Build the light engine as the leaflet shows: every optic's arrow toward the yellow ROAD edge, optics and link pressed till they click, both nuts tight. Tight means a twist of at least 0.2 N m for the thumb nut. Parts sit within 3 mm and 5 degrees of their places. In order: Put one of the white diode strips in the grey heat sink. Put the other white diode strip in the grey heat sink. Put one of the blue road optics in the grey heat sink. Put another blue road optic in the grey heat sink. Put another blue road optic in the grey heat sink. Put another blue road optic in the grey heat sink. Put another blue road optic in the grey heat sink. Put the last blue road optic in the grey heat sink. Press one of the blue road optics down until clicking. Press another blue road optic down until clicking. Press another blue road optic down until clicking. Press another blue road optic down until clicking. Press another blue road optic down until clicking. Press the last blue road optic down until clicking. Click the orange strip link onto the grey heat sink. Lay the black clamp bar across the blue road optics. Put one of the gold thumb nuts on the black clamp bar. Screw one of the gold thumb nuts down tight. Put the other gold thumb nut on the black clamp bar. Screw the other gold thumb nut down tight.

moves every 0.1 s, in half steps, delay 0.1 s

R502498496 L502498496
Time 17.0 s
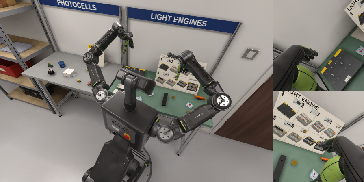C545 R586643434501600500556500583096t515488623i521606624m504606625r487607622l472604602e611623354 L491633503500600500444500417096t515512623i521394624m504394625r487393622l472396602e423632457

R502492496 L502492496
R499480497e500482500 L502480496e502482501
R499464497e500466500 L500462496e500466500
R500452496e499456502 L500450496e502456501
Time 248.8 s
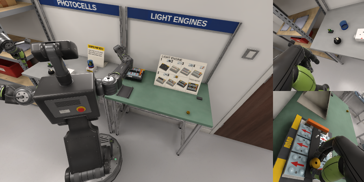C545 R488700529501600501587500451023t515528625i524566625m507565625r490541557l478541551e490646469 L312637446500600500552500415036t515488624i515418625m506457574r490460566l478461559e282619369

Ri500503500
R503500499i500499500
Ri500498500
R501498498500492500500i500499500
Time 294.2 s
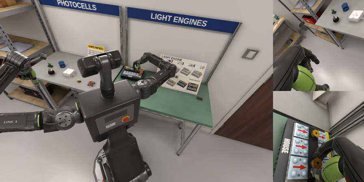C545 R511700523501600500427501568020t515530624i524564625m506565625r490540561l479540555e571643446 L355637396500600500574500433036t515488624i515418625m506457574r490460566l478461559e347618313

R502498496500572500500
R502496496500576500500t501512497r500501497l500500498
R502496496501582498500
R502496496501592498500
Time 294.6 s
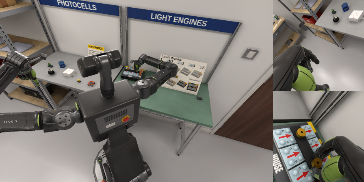C545 R511700523500600500481500598019t516531624i524565625m506565625r491540558l479540552e570642447 L355637397500600500574500433036t515488624i515418625m506457574r490460566l478461559e347618313

R503496497500600500500t500512497i499492498r499501499l500501499
R503496497500604500500
R503496497501604498500t499510497i499493498m500493497r499501499
R503496497501604498500t499508497i499495498m500495498r500502499l500501499
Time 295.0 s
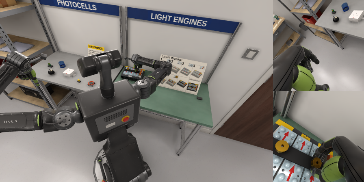C545 R511699523500600500544500590019t516530624i524565625m506564625r490541557l479541551e561643454 L355637397500600500574500433036t515488624i515418625m506457574r490460566l478461559e347618313

R503496497501604498500e411506545
R502496496500604500500t499510497
R502496496500604500500t499512497m500495498
R502498494500602500500t500514496i498495499m500494498e408494528
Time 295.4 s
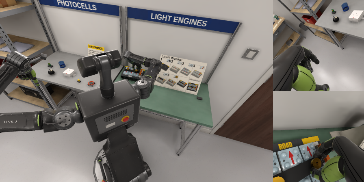C545 R511699523500600501597500522020t516529624i524564625m506564625r490543556l478542551e538647465 L355637397500600500574500433036t515488624i515418625m506457574r490460566l478461559e347619313

R502496494501582498500t500515496
R504494495501542498500i499494499e459490509
R504496495500512500500
hold
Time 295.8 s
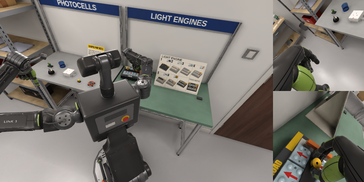C545 R511699523501600501597499475020t516529624i524563625m507563625r490543556l478542551e528644467 L355637397500600500574500433036t515488624i515418625m506457574r490460566l478461559e347618313

hold
R502496496500504500500t500509498i499497499m500497499
R502498496500502500500t500501500i499500500m500499500
R502498496498462499500t500498500i500502500m500502500e528488495
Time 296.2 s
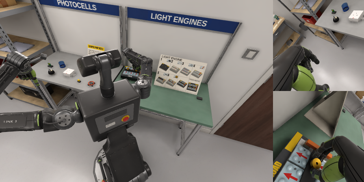C545 R511699523501600501596499472020t516529624i524563625m507563625r490543556l478542551e528644467 L355637396500600500574500433036t515488624i515418625m506457574r490460566l478461559e347618313

R503496497498416499500t500496500i500504500m500504500
R503496497500396500500i500504500m500505500
R503498497499392502500i500503500m500503500
R501500498497392501500m500502500r500499502l500499501e588484466
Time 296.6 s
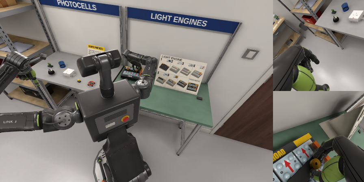C545 R511699523501600501595499531028t516524624i524567625m507568625r490543556l478542551e545641463 L355637396500600500574500433036t515488624i515418625m506457574r490460566l478461559e347618313

R501500498498394499500t499500500i500501500r500497503l501498505
R499498497500394500500m500501500r500498506l500499504
R501498498499394502500r500499504l501498504
R501498498499394502500l500499504
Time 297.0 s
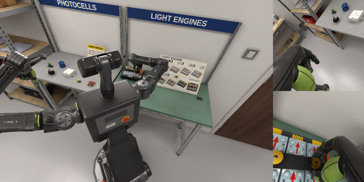C545 R511699523501600500552499586030t515524624i524569625m507569625r490540559l478540554e559640456 L355637396500600500574500433036t515488624i515418625m506457574r490460566l478461559e347619314

R501498498500396500500r500501504l501499504
R501498498502408501500e540496467
R503498499499422502500r500500502
R502496501499428502500r500500502l500500501
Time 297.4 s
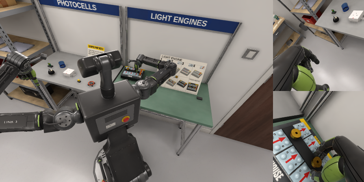C545 R511700522502600500478500598030t515524624i524569625m507569625r490541564l479539559e571640447 L355636396500600500574500433036t515488624i515418625m506457574r490460566l478461559e347618314

R502498501499430502500r500499501
R502496501499430502500
R500496500500428500500
R500496500502426501500
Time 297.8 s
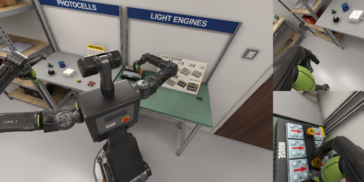C545 R511700523501600500426501568030t515524624i524569625m507569625r490540566l479539559e570641447 L355637396500600500574500433036t515488624i515418625m506457574r490460566l478461559e347618314

R498496499502422501500
R498498499500416500500t500505500i500495500m500495500r500500501e445526542
R499498497498404499500
R500498496498418499500t500505500i500495500m500495500
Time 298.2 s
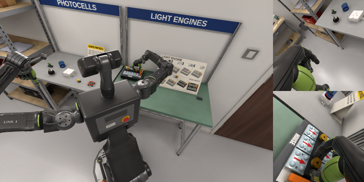C545 R511700523501600500401501513026t515526624i524567625m507567625r490540566l479539560e558645456 L355637396500600500574500433036t515488624i515418625m506457574r490460566l478461559e347619314

R500496496500464500500t500505500i499500500m500500499
R502496496501518498500t500504499i499499500m500499499
R503498497501566498500t500509497i499497499m500497498r500500498l500501498
R503498497502588501500t501513496i499493498m499492498r500500497l501500497
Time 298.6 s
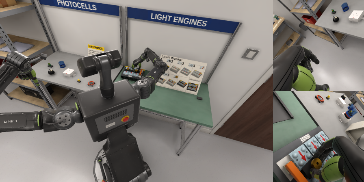C545 R511699523501600500400501494023t515529625i524566626m507566625r490540566l479539560e556646457 L355637397500600500574500433036t515488624i515418625m506457574r490460566l478461559e347619313

R502498496501588503500t502513496i499492498
R501498498502582501500m499491497r500500497l501501497
R501498498502578501500t502511497r500500497l501500497e533480473
R501498498502574501500
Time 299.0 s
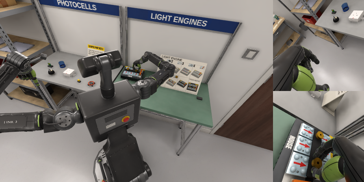C545 R511700523501600500416501554020t514531624i524565625m506566625r490540563l479539556e569644448 L355636396500600500574500433036t515488624i515418625m506457574r490460566l478461559e347618313

R502498496502572501500r500500497l500500498
R502498496500572500500l500500498
R503498497500574500500
R502498496500580500500r500501497l500501498
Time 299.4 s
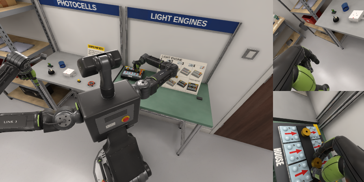C545 R511700523501600500457500590019t515531624i524565626m506565625r491540560l479540553e572641445 L355637396500600500574500433036t515488624i515418625m506457574r490460566l478461559e347618314

R502498496500592500500
R503498497501600498500
R503496497501604498500r499501499l500501499
R503498497501604498500
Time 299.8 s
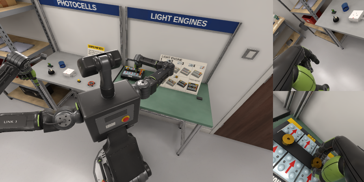C545 R511700523500600500522500598019t515531624i524565626m506565625r491541557l479541551e566643451 L355637396500600500574500433036t515488624i515418625m506457574r490460566l478461559e347618313

R503498499500604500500
R503496497500604500500t500512496m500495498r500502499e411508547
R503496497501604498500
R503498497501604498500
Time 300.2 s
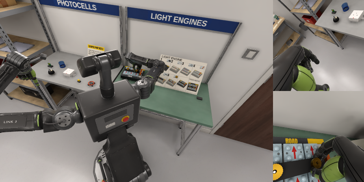C545 R511700523500600501589500545019t516530624i524564626m506564625r490542556l478541551e544646463 L355637396500600500574500433036t515488624i515418625m506457574r490460566l478461559e347618313

R504498495500602500500e410502527
R504498495500590500500e416484523
R504496495500552500500
hold
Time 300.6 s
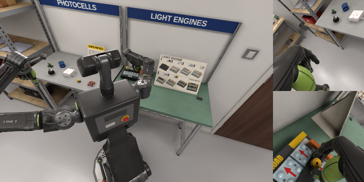C545 R510700523501600501597499477019t515529624i524563625m506563624r490543556l478541551e529645467 L355637397500600500574500433036t515488624i515418625m506457574r490460566l478461559e347618313

hold
Rt500514496m500497499
R502496496500500500500t500509498i499496499m500498500
R502498496500506500500t500502500i500499500m500499500
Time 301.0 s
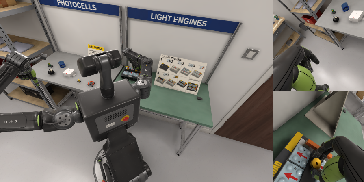C545 R511700523500600501597500474020t515529624i524563625m506563624r490543556l478541551e529645467 L355637396500600500574500433036t515488624i515418625m506457574r490460566l478461559e347618313

R502498496500496500500t500499500i500502500m500502500e500492500
R502498496500452500500t500497500i500504500m500504500e540484493
R503498497498410499500
R503498497498394499500
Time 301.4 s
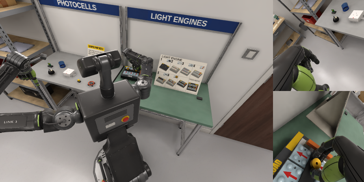C545 R511699523501600501600499496025t515526624i524566625m506566625r490543556l478541551e536642466 L355636396500600500574500433036t515488624i515418625m506457574r490460566l478461559e347618313

R503500499498394499500t500499500i500501500
R500498500499394502500e587484465
R501498498499394502500i500502500m500501500r500499502l501498502
R502498496500394500500m500502500r500498506l500498505
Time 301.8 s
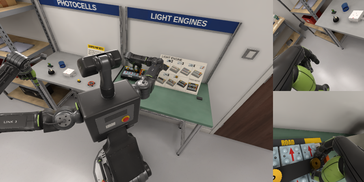C545 R511700523501600500579499562028t515525624i524567625m506567625r490543556l478541551e551640461 L355637396500600500574500433036t515488624i515418625m506457574r490460566l478461559e347618313

R501498498500394500500r500498504
R501498498499396502500r500497504
R501496498499402502500r500498503l500500502
R500496500499414502500r500499503
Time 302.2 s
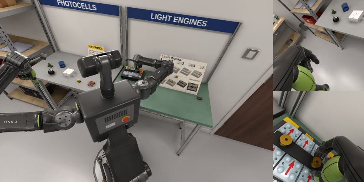C545 R511700523502600500510500599030t515525624i524569625m506569625r490541561l478539555e567640450 L355637396500600500574500433036t515488624i515418625m506457574r490460566l478461559e347618313

R500498500499422502500r500500502l501500502
R502498501499428502500r500500502
R502496501499430502500m501500500r500500502l501500502e502496501
R502496501500430500500l500500502
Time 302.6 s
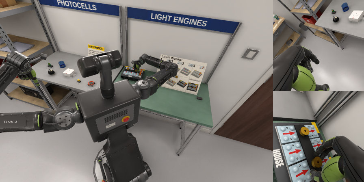C545 R511700523502600499451501587030t515524624i524570625m506569625r490539564l479539557e572641446 L355637396500600500574500433036t515488624i515418625m506457574r490460566l478461559e347618314

R502496501502428501500r500501501
R501498498500426500500
R498496499500422500500e460522533
R498496499500414500500t500505500i500495500m500496500
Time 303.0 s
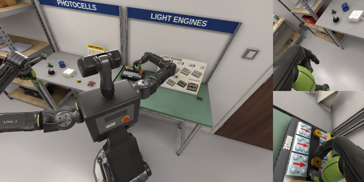C545 R511700523502600500413501550030t515524624i524570625m507569625r490540566l479539559e568641449 L355637397500600500574500433036t515488624i515418625m506457574r490460566l478461559e347618313

R499500497500404500500
R499496497499424502500i500495500m500501500
Rt500504500i499500500
R502496496501522498500t500503499i499498499m500499499
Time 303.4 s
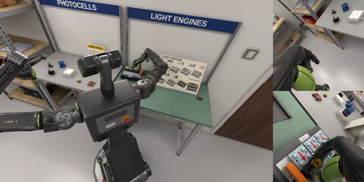C545 R511700523500600500401500489023t515528624i524565626m507567625r490540566l479539559e554646458 L355637397500600500574500433036t515488624i515418625m506457574r490460566l478461559e347618313

R503498497501570498500t500508498i499496499m499494499r500500498l500500498
R503498497502590501500t501513496i499492498m499491498r500500497l501500497
R502498496502588501500t502513496
R501498498502582501500i499491498r500500497l501501497
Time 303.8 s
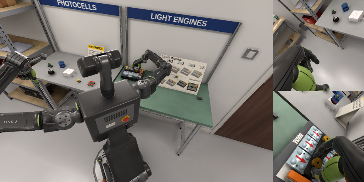C545 R511700523501600500407501535020t515531624i524565625m506566625r490540564l479539557e567644449 L355636396500600500574500433036t515488624i515418625m506457574r490460566l478461559e347618313

R501498498502576501500m500493498r500500497
R501498498502572501500l500500498
R502498496500572500500r500500497l500500498
R503498497500574500500
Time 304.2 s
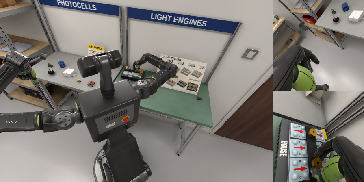C545 R511700523501600500440500580020t515531624i524565626m506566625r490540560l479540555e572642445 L355637396500600500574500433036t515488624i515418625m506457574r490460566l478461559e347618313

R503498497502576501500t501511497r500501497l500501498
R503498497500582500500
R503498499500592500500
R503498499500600500500i498491497m500493497r499501499l500501498
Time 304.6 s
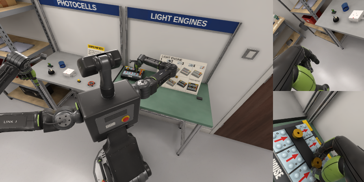C545 R511700523500600500496500600020t516531624i524565626m506566625r491541558l479541552e568643449 L355637396500600500574500433036t515488624i515418625m506457574r490460566l478461559e347618313

R503498497500604500500
R503498497500604500500t500510497i498492497m500495498r499501499e423508552
R503498497501604498500i499493498r500501499e415500551
R503496497501604498500m500496499r500502499
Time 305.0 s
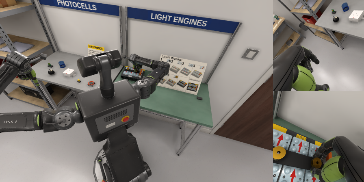C545 R511700523500600501567500574020t516530624i524565625m506565624r490542556l478542551e553645459 L355637397500600500574500433036t515488624i515418625m506457574r490460566l478461559e347618313

R503496497500604500500
R503498497500604500500
R504498495498602499500t500514496i498493498m500496498e408494528
R502498494498586499500e420480520
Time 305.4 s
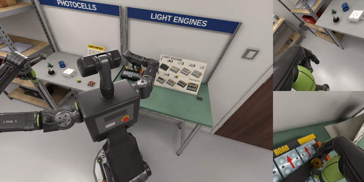C545 R511700523500600501599500515020t516529624i524564625m506564625r490543556l478542551e539647465 L355637396500600500574500433036t515488624i515418625m506457574r490460566l478461559e347618313

R504496495501546498500
R504496495501514498500
hold
Rt499513497
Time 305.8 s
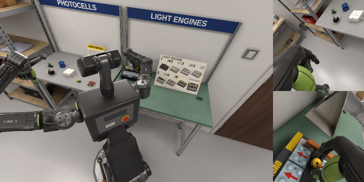C545 R511700523501600501597499474020t516529624i523564625m507564624r490543556l478542551e528645467 L355637397500600500574500433036t515488624i515418625m506457574r490460566l478461559e347618313

R504496495500500500500t499508498i499496499m500498499
R502498494500506500500t500502500i500499500m500499500
R502498496499492502500t500499500i500502500m500502500e505492498
R503498497499448502500t500497500i500504500m500504500e544486493
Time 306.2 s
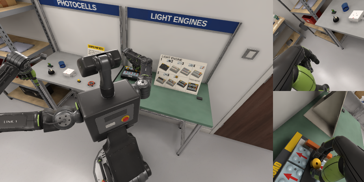C545 R511700523501600501596499472021t516527624i523564625m507563624r490543556l478542551e528645467 L355637396500600500574500433036t515488624i515418625m506457574r490460566l478461559e347619313

R503498497500410500500
R503498497498396499500m500502500
R501498498498394499500
R500500500500396500500i500501500m500501501r500498504l500499503e584484466
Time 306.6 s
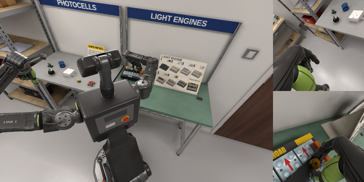C545 R511700523501600500596499526028t516525624i523568625m507567624r490543556l478542551e541642464 L355637396500600500574500433036t515488624i515418625m506457574r490460566l478461559e347618313

R500498500499396502500t499500500r500499503
R501498498497396501500i500501500m500502501r500498507l501498506
R502498496500398500500r500500504l500499503
R502498496499398502500r500500504
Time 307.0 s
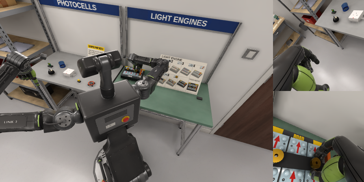C545 R511700523502600499540500592029t515524624i523569625m507569625r490541561l478540555e563640453 L355637396500600500574500433036t515488624i515418625m506457574r490460566l478461559e347619314

R501496498499400502500t500505500i500495500m500496500r500499504l500499504
R500496500501410503500i500499500e538496468
R500498500501420503500t500505500m500495500
R499498497501448503500t500505500m500501500
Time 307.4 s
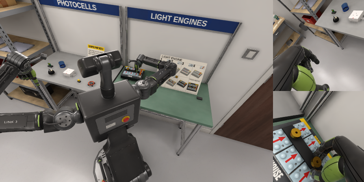C545 R511700523502600500470500595024t515528624i524569626m507566625r490540566l478539559e572640446 L355636397500600500574500433036t515488624i515418625m506457574r490460566l478461559e347618314

R501496498501486503500
R499496497499524502500t500504500
R499498497500556500500t500503499i500497499m500496499
R498498499500576500500t501508497i500494498m500493498r500500497l501501498
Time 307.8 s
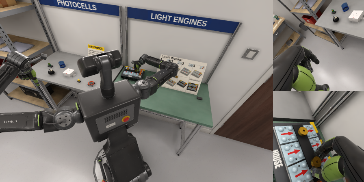C545 R511700523501600500469500595023t515531625i524569626m507568625r490540566l478539560e571640446 L355637396500600500574500433036t515488624i515418625m506457574r490460566l478461559e347618314

R498498499500590500500t502512496i499492498m499491498
R500496500502598501500t502513496r500500497l501501497
R501496498502600501500r500500497l501500497
R501496498500600500500m500495498r500500497
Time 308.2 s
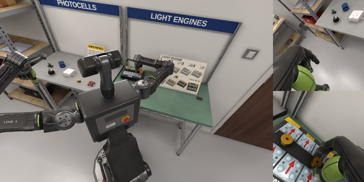C545 R511700523500600500526500596020t515531624i524567625m506565625r490540563l479540558e565641452 L355637396500600500574500433036t515488624i515418625m506457574r490460566l478461559e347618314

R500496500501600498500t502514496r500500497l500500498e419502548
R502496501501600498500r500500497l500500498
R502496501500600500500e412504538
R504496500500602500500t504514496r500501497l500501498
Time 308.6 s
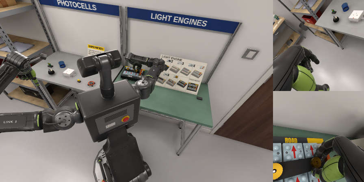C545 R511700523500600501589499545019t514531624i524566625m506564625r490540559l479540554e544643463 L355637396500600500574500433036t515488624i515418625m506457574r490460566l478461559e347618313

R504496500500602500500
R505498498500592500500
R505496498500554500500r500501499l500501498
R505496498498518499500
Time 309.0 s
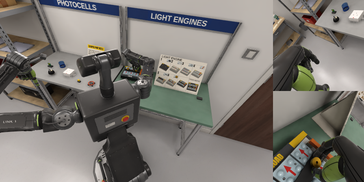C545 R510700523501600501598500478019t514531624i524566625m506564625r490541557l478541552e529645467 L354637396500600500574500433036t515488624i515418625m506457574r490460566l478461559e347618313

hold
Rt505514495r499501499
Rt504510497i499497499m500497499
Rt501503499i500499500m500499500r500501500
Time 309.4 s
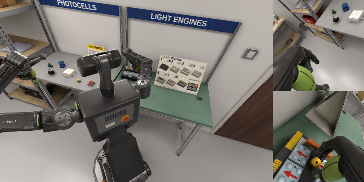C545 R510700523501600500597499476020t514530624i523566625m506563625r490542556l478541551e528645467 L355637396500600500574500433036t515488624i515418625m506457574r490460566l478461559e347618313

Rt500499500i500501500m500502500r501499501
Rt500497500i500504500m500504500
R505498498t500496500i500506500m500506500
Ri500503500m500504500
Ri500499500
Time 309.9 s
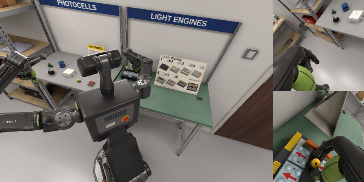C545 R511700523501600500597499475030t513525625i524571625m506569625r491541557l478541551e528645467 L355637396500600500574500433036t515488624i515418625m506457574r490460566l478461559e347618313

hold
R501498498500492500500
R500496500500462496500e526488496
R500496500499430493500t501498500m500501500r500499502l500500502
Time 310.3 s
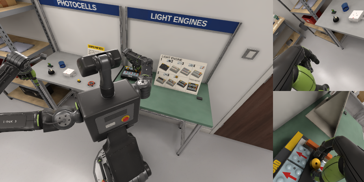C545 R511700523503600500599498488029t513525624i523569625m506569625r491541557l478541551e531644467 L355637397500600500574500433036t515488624i515418625m506457574r490460566l478461559e347618313

R502496496499416491500i500501500r499499504l500499503
R500496496501414492500l500498506
R500500496503414493500t501500500r499500506l500499504e569484477
R500498496503422493500t501506500i500497501m500496501r500500506l501499506
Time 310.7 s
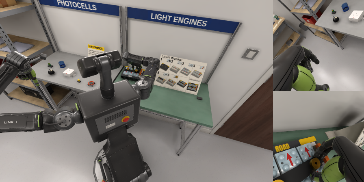C545 R511700523508600505586491550032t514523624i523569625m506570625r490540562l478540556e546642463 L355636396500600500574500433036t515488624i515418625m506457574r490460566l478461559e347619314

R502498496502454494500
Ri500496500m500496500
Rt500505500i500494500m500494500
Rt500499500i500494500
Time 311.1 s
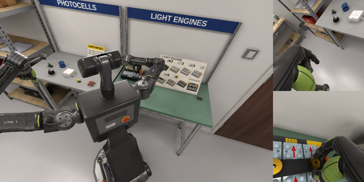C545 R511700523509599507574488566024t515528625i524566626m506566625r490540566l479539560e551641461 L355637396500600500574500433036t515488624i515418625m506457574r490460566l478461559e347619314

Rt500499500i500499500m500495500
Rt501502499i500497499m500499499
Rt501513497i499493498m500496498r500500498l500500499
R499498497t502522493i498488496m500492496r500500497l500500497
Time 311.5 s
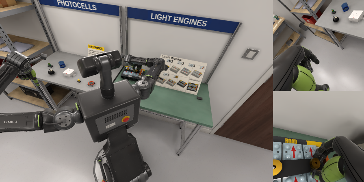C545 R511700523509599507574488566021t515528624i524564626m506562625r490540566l479539560e551641461 L355637396500600500574500433036t515488624i515418625m506457574r490460566l478461559e347619314

Rt502520494i498490497m500493497l501500497
R501496498500504500500t503518495i498489497r500500497
R500496500502522501500t503517495r500500497l501501497
R500498500502540501500
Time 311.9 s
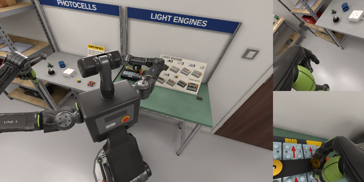C545 R511700523509599507579488561018t513530624i524564626m506561625r490540562l479539556e549641461 L355637396500600500574500433036t515488624i515418625m506457574r490460566l478461559e347619314

R500498500500548500500t504517495r500500497
R500498500500548500500t506520494i498489496m499492497r500500497l500500498
R500498500500548500500t506519495l500500498
R500498500500548500500t507519495r500501497l500500498
